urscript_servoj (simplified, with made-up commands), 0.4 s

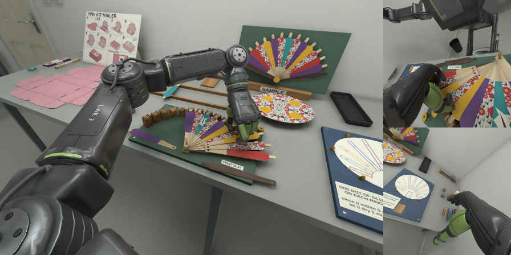R joints 143 63 -97 85 97 -98 22, 441 -386 1162, 0 0 -100, 100 0 0, 96, tips 15 -12 123, 21 106 124, 4 106 125, -13 107 122, -28 104 102. L joints 99 36 -94 71 137 -97 -92, 472 162 899, -4 -3 -100, 65 76 -5, 21, tips 16 -21 106, 17 -72 107, 6 -43 74, -10 -40 66, -22 -39 60. Torso joints 272. Base. Head 35 40. Camera 92 48 1251, 63 45 -64, 58 -82 0
right: servoj([2.4975, 1.0955, -1.6951, 1.4843, 1.6895, -1.7078, 0.3896])
right: rq_move(0)
right: set_thumb([0.015, -0.012, 0.123])
right: set_index([0.021, 0.106, 0.124])
right: set_middle([0.004, 0.106, 0.125])
right: set_ring([-0.013, 0.107, 0.122])
right: set_little([-0.028, 0.104, 0.102])
left: servoj([1.7276, 0.6232, -1.6489, 1.2311, 2.3832, -1.6873, -1.6065])
left: rq_move(198)
left: set_thumb([0.016, -0.021, 0.106])
left: set_index([0.017, -0.072, 0.107])
left: set_middle([0.006, -0.043, 0.074])
left: set_ring([-0.010, -0.040, 0.066])
left: set_little([-0.022, -0.039, 0.060])
set_torso([0.272])
set_base([0.000, 0.000, 0.0000])
set_head([0.6163, 0.6932])

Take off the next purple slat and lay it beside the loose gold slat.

right: servoj([2.4985, 1.0941, -1.6947, 1.4826, 1.6898, -1.7091, 0.3892])
left: servoj([1.8307, 0.9013, -1.6844, 1.4624, 2.3737, -1.4727, -1.2583])
left: rq_move(199)
left: set_thumb([0.016, -0.021, 0.107])
left: set_middle([0.006, -0.043, 0.075])
left: set_little([-0.021, -0.039, 0.059])
set_base([0.000, 0.000, -0.0001])
